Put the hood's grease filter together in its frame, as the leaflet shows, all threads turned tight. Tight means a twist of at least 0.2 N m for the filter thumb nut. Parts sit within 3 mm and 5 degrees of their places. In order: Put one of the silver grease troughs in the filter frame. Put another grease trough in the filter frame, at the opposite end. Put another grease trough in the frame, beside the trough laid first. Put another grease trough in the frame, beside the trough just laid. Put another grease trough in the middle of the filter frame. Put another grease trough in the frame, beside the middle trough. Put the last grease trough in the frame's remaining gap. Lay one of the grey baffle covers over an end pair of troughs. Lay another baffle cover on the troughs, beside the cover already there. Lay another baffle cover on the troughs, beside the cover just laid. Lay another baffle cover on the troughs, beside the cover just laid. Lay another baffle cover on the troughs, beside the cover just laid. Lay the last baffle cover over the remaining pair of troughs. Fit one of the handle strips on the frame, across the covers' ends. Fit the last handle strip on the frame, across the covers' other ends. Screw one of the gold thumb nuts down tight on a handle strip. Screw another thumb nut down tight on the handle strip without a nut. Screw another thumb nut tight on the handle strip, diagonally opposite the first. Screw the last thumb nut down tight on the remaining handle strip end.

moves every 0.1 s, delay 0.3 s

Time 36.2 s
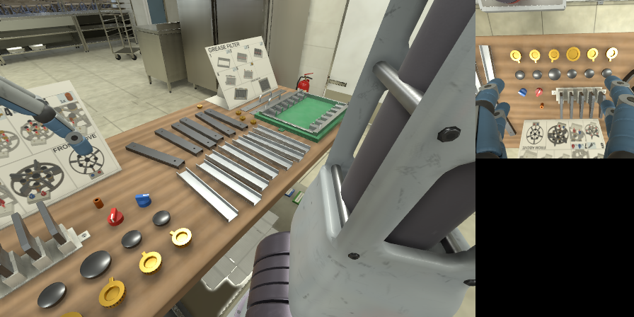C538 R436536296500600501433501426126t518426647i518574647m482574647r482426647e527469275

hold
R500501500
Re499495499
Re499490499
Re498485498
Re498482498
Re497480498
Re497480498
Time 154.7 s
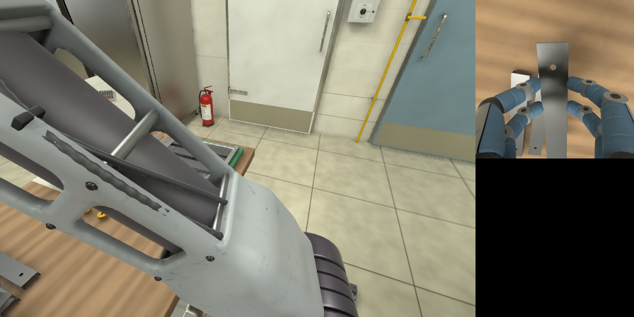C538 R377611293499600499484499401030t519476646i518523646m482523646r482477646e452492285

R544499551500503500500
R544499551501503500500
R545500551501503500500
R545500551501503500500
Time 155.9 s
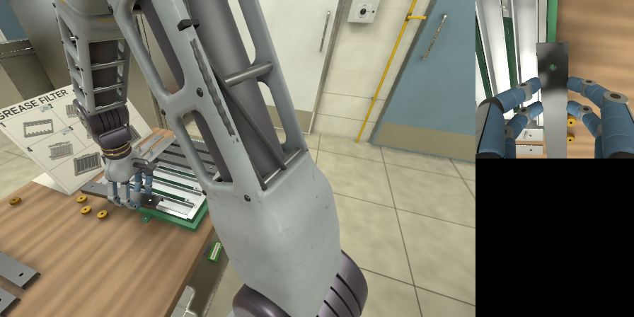C538 R432611355500600499473499404030t519476646i518523646m482523646r482477646e481482311

R541509546501503499500
R534510539
R525508529500502500500
R515504518
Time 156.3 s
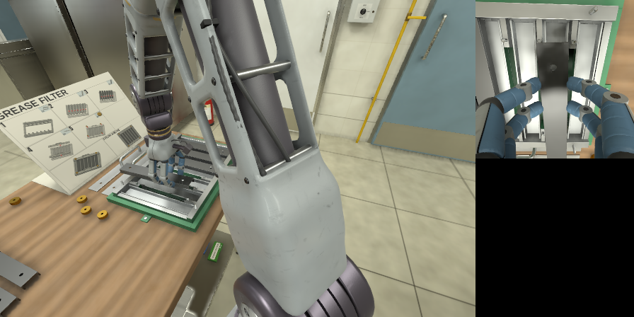C538 R450612376499600499469499405030t519476646i518523646m482523646r482477646e488483321

R507502508
hold
hold
R500499500501500500500
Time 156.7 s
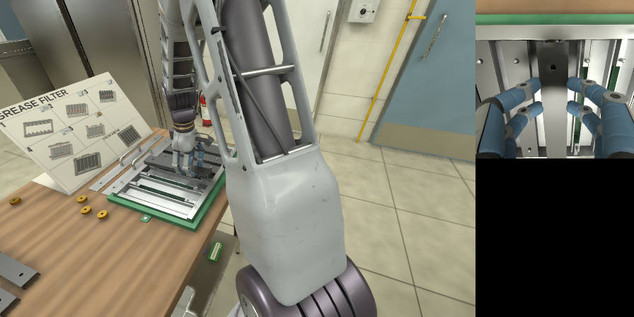C538 R461615388500600499467499406030t519476646i518523646m482523646r482477646e491487329

hold
hold
R500500498500502499500
R500501497500503498500
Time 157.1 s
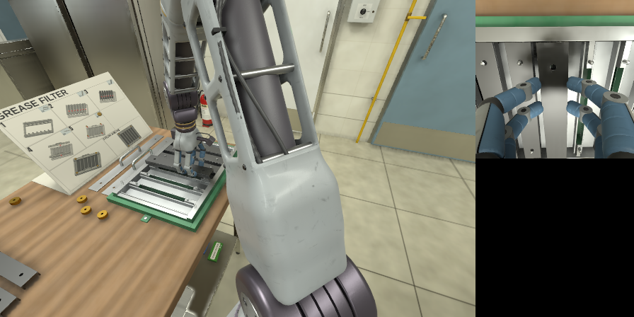C538 R462616389500600500467500406030t519476646i518523646m482523646r482477646e492487329

R500503498500502498500
R500504499499500498500
R499505500499500498500
R499505500
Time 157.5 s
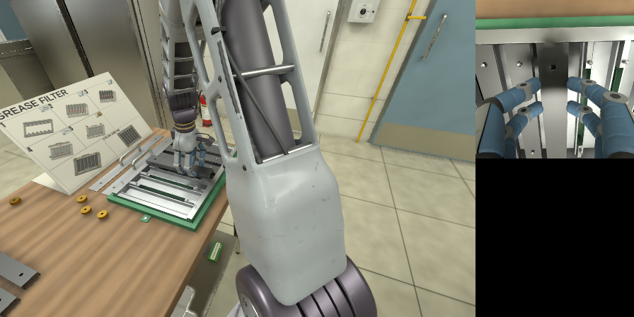C538 R462616389501600500465500406030t519476646i518523646m482523646r482477646e491487329

R498504501t500515494m500479493
R497504501501500501500
R498505501501500502500
R500505500501500503500
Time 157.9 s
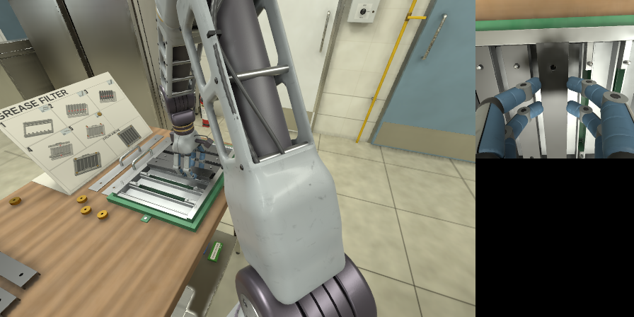C538 R462618388504600499464500407030t519476646i518523646m482523646r482477646e490488330

R501505500501500504500
R501505500501500503500
R501505500
R501505500
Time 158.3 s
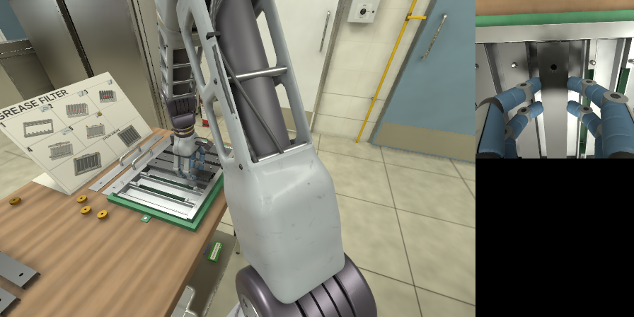C538 R461620389502600500464501407030t519477645i518523646m482523646r482477646e490489331

R500504500
R500502500
hold
R500500500
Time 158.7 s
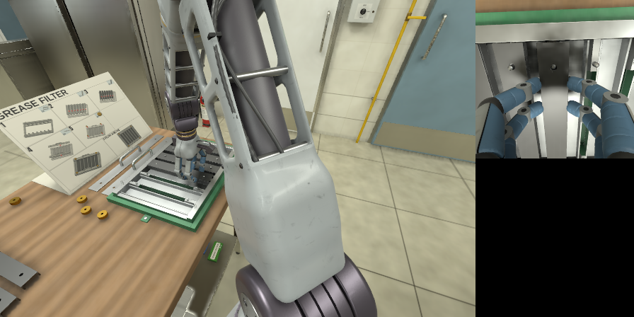C538 R462622389499600501464500407030t519477645i518523646m482523646r482477646e490489332

hold
hold
hold
Rt500507498i500489497m500489497r500511497
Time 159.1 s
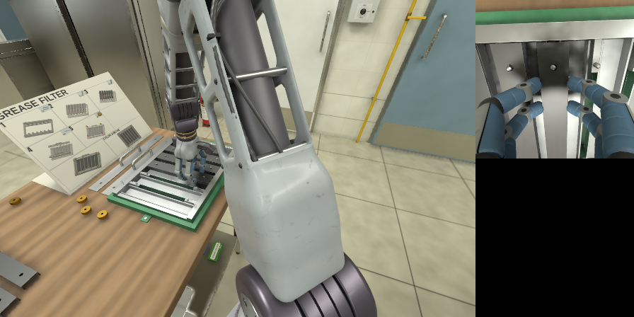C538 R462622389499600501464500407030t519477645i518523646m482523646r482477646e490489332

R500500499t500501500i500499500m500499500r500501500
Rt500499500i500501500m500501500r500499500
R499498498
R499491499t500500499i500501500m500501500r500499500
